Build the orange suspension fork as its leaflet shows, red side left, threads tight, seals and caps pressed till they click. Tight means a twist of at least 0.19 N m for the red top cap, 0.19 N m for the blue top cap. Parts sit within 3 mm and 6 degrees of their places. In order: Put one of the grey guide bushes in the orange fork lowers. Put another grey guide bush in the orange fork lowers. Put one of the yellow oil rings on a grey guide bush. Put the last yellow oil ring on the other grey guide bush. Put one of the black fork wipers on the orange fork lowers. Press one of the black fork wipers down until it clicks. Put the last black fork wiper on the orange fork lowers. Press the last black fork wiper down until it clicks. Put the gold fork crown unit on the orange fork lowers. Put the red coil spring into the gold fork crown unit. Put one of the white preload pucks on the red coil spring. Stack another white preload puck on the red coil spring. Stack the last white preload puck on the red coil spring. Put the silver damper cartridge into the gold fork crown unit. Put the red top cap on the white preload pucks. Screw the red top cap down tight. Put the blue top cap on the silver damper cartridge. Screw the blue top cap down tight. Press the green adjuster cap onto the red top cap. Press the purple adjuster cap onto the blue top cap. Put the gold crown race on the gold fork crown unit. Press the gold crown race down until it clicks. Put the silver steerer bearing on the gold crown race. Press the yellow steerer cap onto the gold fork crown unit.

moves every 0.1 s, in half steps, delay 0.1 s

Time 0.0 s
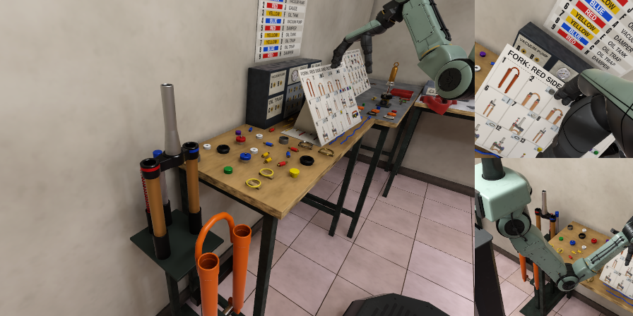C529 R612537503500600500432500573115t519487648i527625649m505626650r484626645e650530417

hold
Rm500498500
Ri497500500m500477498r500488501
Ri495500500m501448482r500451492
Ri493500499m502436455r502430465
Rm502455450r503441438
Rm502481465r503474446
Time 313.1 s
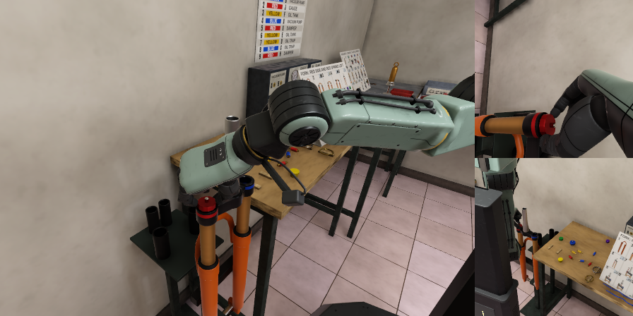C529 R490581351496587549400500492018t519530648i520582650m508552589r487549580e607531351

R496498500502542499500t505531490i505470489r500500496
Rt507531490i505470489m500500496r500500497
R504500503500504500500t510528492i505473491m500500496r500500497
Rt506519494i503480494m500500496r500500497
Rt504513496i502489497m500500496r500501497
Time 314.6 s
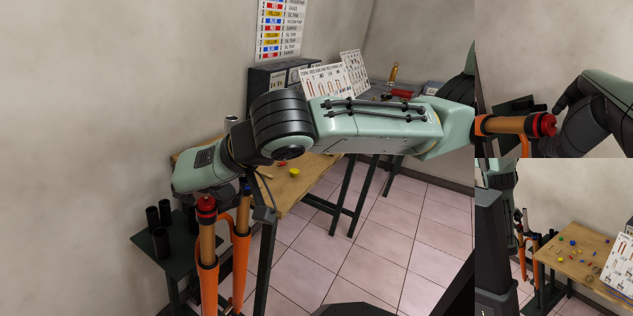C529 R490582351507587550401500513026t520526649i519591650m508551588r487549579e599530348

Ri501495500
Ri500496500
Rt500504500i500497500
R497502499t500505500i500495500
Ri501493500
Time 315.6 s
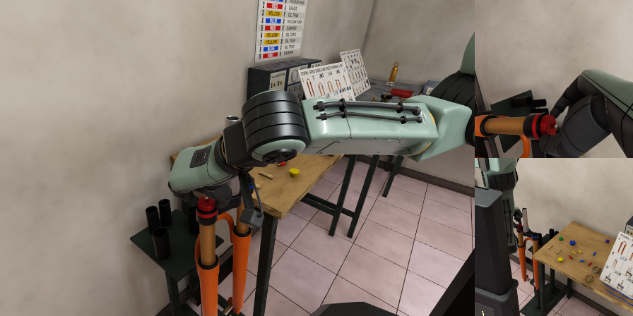C529 R489582351514587548404500528017t518530648i520580650m508552587r487549577e593529346

R496498502500542500500t506535488m500500496r500500497
R497498504500542500500m500500496r500500497
R496498502501540497500t509535488m500500496r500500497
R496498502501542497500m500500496r500501497
R497500504500542500500t511534489m500500496r500501497
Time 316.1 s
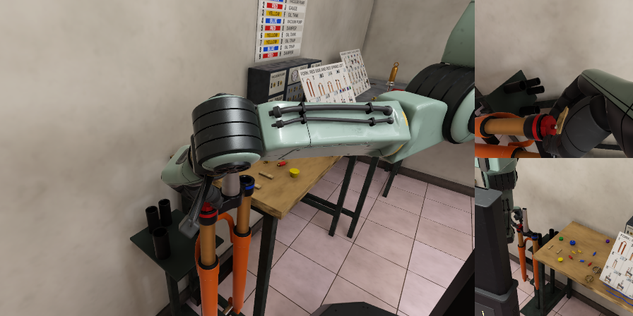C529 R489581351530587540420500560015t514532648i522579650m508552581r487549573e582526342

R499502507500542500500
R501504506499542498500t510526492i504472489m500501497r500501497
R503504505501542497500t510525492i503474490
R504504503502532499500t511523493i501477492m500501498r500501498
Rt512519494i499482494m500501499r500502499
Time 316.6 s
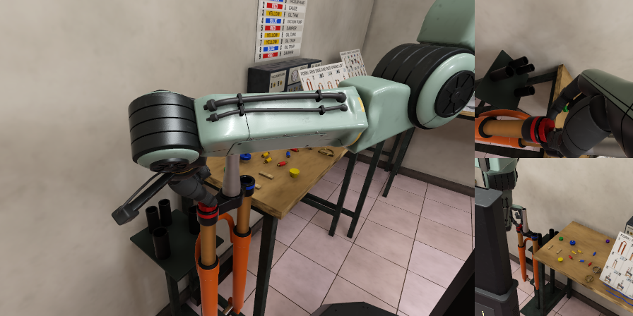C529 R488581352543587526450500586006t509538647i524573648m508553576r487551568e564518338

Rt513515496i499488496
Rt514511498i499493498
Rt513508499i498496499
Rt513506499i499496499
Rt506503500i500497500
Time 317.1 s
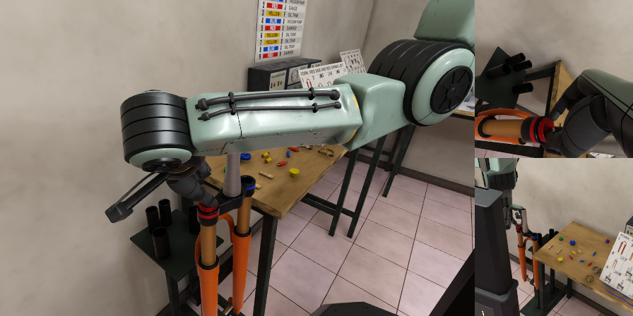C529 R489581352544586525451500587008t513538647i521575649m508554576r487552568e564518338

R503504496498496501500t498500500i501498500
R502504495498482501500t497499500i501499500
R503504494500452500500t497498500i501499499
R510504493500428500500t499498500i501499499
R512502493500420500500t500498500i501500499
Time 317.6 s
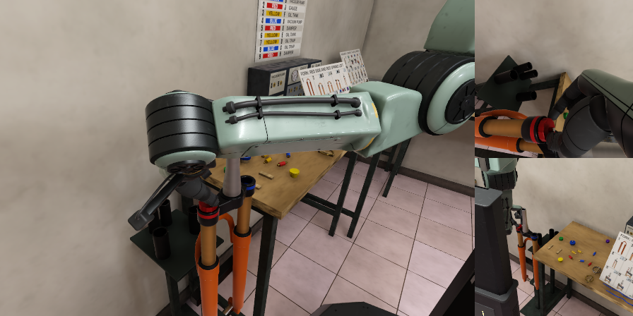C529 R489581351534586537426500567010t510537647i522578649m508554576r487552568e576524340

R512504496500420500500t500494500i500502499
R510506497498420501500t504488501i499507500m500499506r500498505
R508504498498432501500t508488502i498509501m500498509r500499506
R504502500499464503500t511490502i498508501m500498509r500499506
R500500500t506499501i499502501m500500507r500499506
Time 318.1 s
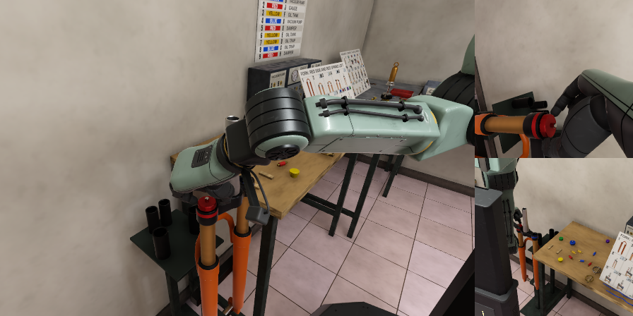C529 R490581351507587549401500513027t518524649i520588650m508552584r487551573e599530348

R499500498501498502500t502502500i500498500m500501505r500498505
Rt499504500i500497500r500498504
R500500500
Rt500503500i500498500r500500502
Rt500505500i500495500r500500501
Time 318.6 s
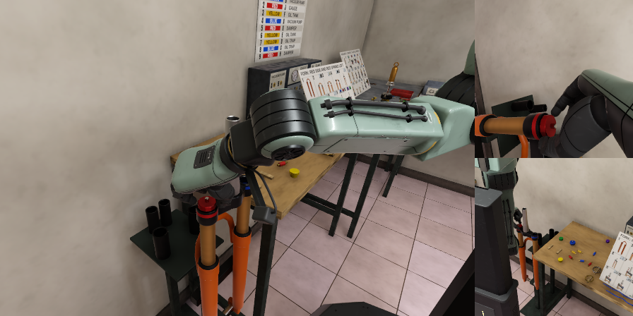C529 R490581351506586550401500512023t519527649i520586650m508553589r487548579e599530348

R501500497t500505500
Rt500501500i500495500
R497500499500506500500t501504499i501496499
R496500500500524500500t502517496i503484496m500500498r500500497
R497500499500532500500t503529491i504474491m500500496r500500496
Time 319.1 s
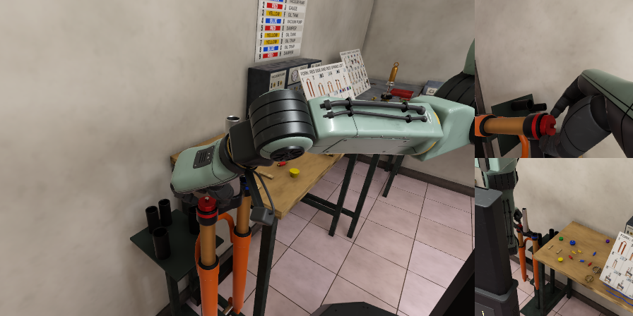C529 R490582351510587549402499521018t519530649i521581650m508553589r487548579e596530347

Rt504533489i504470489
R499498498t506534489i505470490m500500496r500500497
R500496500500502500500m500500496r500500497
Rr500500497
R499500498m500500496r500501497
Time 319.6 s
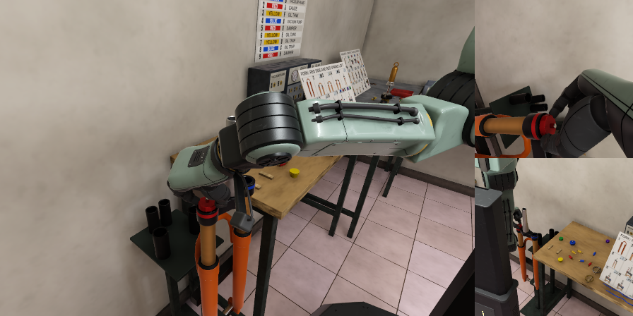C529 R490581351514587548404499529017t518531649i523580650m508553582r487549574e593529346

R497500499499504498500t506533489i502470489m500500496r500501497
R497502499499518498500
R498502501500524500500t507534488i502471489m500500497r500501497
hold
R501500502t512534488m500501498r500501498
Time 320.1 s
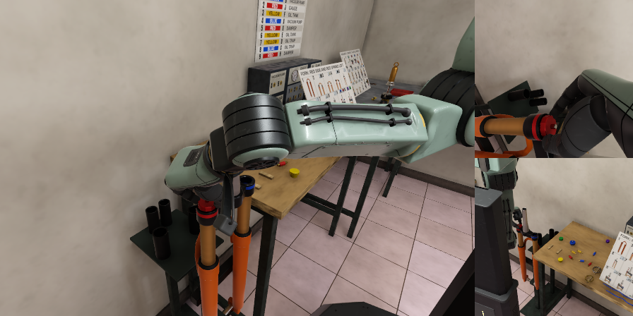C529 R489582351519587546408499539016t514531648i520579649m509553577r487550569e589528344

hold
Ri505472490r500501499
Rt508521495i502482495
R501500502500498500500t501503499i500497499r500500501
R501500502500494500500t499499500i499500500r500499501
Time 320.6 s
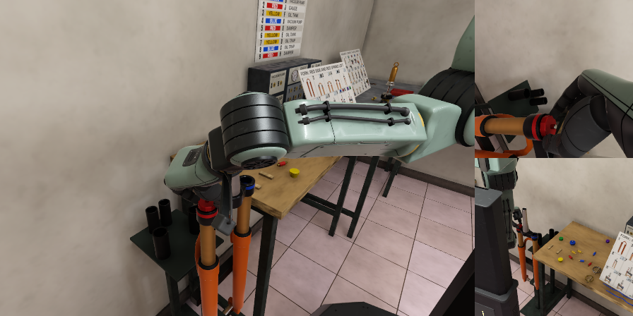C529 R489581351519587546407500538018t514530648i520580650m509554576r487551568e589528345

R502498504500492500500i500501500
R504498503500492500500t500499500
R503496501i500501500
R500490500501496502500t500496500i499503500
R500484500t502495500i499505500m500499506r500499504
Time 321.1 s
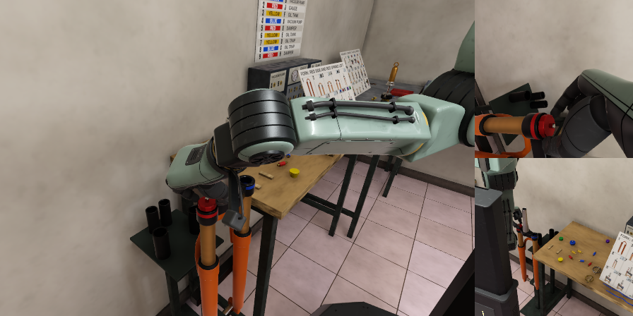C529 R490580351516587547405500532021t514528648i520583650m509554576r487550569e592529346

R500480500500500500500t504497500m500499507r500499506
R500480500t504499500i500502500m499500507r500499507
R500482500t503501500m499500507r500499506
R500482500i500499500m500500503r500499505
R500486500m500500503
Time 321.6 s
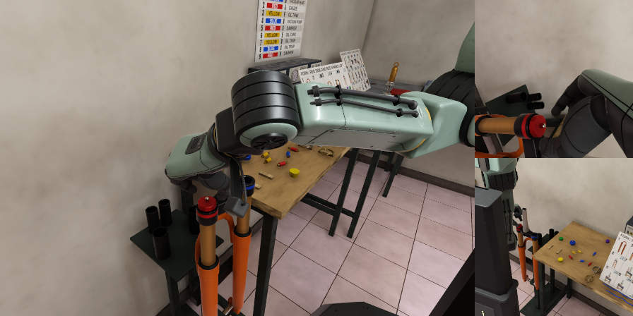C529 R490575351516587547405500532025t518525648i520587650m508553586r487548578e592529346

R500494500t501500500m500500503
R500498500
Rm500500502
hold
R502486499t500498500i500502500
R504454498
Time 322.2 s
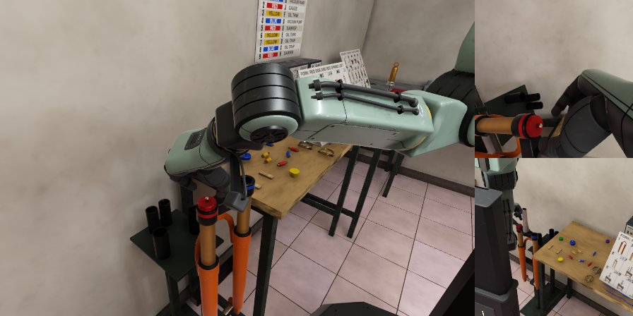C529 R490574351516587548405500532025t519526648i520587650m508552589r487548579e592529345

R509426500498500501500
R519410506494498501500
R529408516489498501500
R535420531484496504500
R536438542482496505500
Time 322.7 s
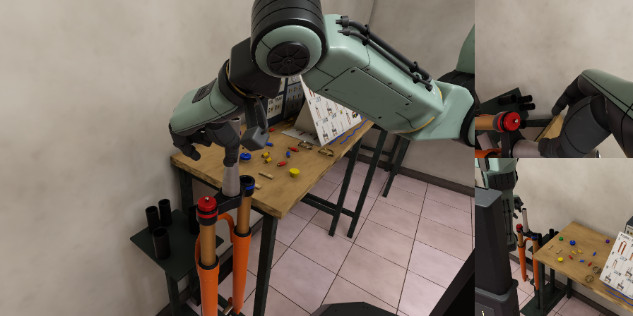C529 R494552353513590542405500530028t519524648i520589650m508553589r487548579e595530348

R533462548482496505500
R528482551484496504500
R523496551486496503500
R519504551486496503500
R519512556486498503500
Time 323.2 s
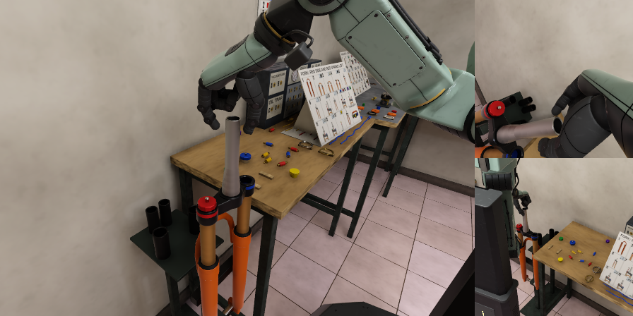C529 R502545364507596528403500526028t519524648i520589650m508553589r487548579e603530351

R520520562486498503500
R516528568486496503500
R517534573486496503500
R516538576487496505500
R514542577487496505500
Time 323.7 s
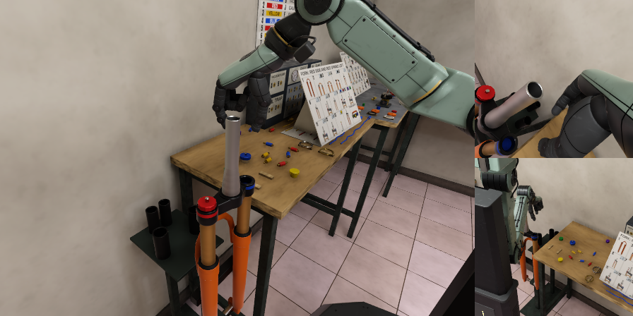C529 R507553384503599512402500522028t519524648i520589650m508553589r487548579e611531352

R514546581486498503500
R512552585488498502500
R511556587488496502500
R509556588488496502500
R510558586488498502500
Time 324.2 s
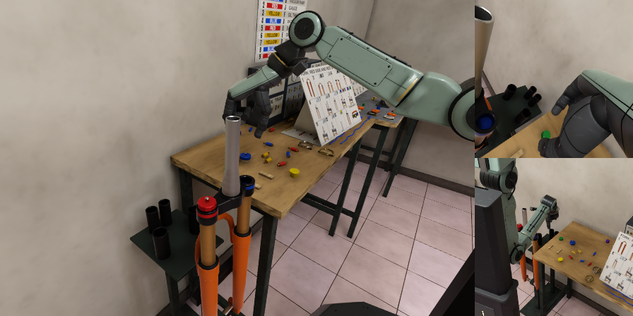C529 R511567406500600498402500518028t519524648i520589650m508553589r487548579e605531356

R509558584490498503500
R509558584490498503500
R509558584492498502500
R509558579494498501500
R511554571
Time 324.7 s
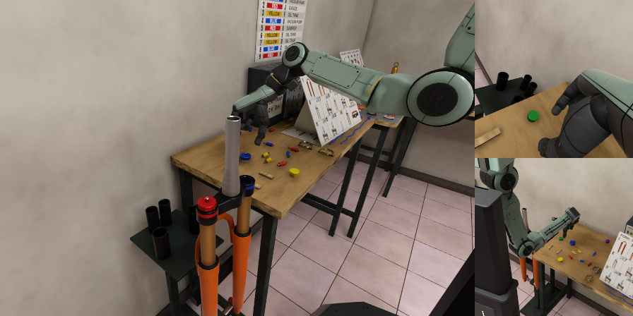C529 R513584430498599487401500515028t519524648i520589650m508553589r487548579e596528371

R509540550500502500500
R504518520
R501502502
R501498497
hold
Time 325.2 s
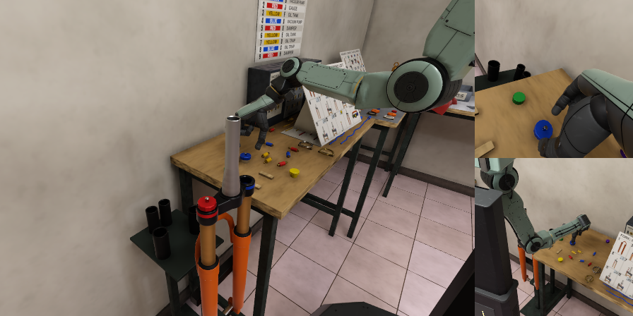C529 R515591438498599486401500516028t519524648i520589650m508553589r487548579e594527376

hold
R494520501
R488538502
R491544500
R496540500
